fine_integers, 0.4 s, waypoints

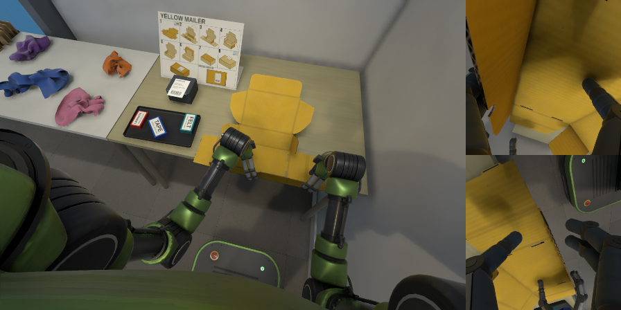R 456 -189 77, -7 20 -98, -96 27 12, 55, tips 0 -36 146, 12 36 147, -12 35 146. L 489 31 30, -9 -35 -93, 95 24 -18, 101, tips 0 60 145, 12 -58 146, -12 -58 146. Base. Camera 93 15 806, 47 12 -87, 24 -97 0
45599,-18872,7716,-18346,24440,3112,5455,0,-3620,14555,1152,3567,14661,-1152,3522,14621,48909,3145,3034,17807,23613,-5113,10053,0,5972,14542,1152,-5825,14637,-1151,-5757,14650,0,0,0

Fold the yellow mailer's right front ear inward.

49525,-18537,4980,-17594,25071,3343,5481,0,-3642,14558,1151,3605,14644,-1151,3551,14626,48636,3098,2136,17857,23874,-5595,9745,0,5841,14622,1152,-5834,14629,-1152,-5537,14732,-14,3,0
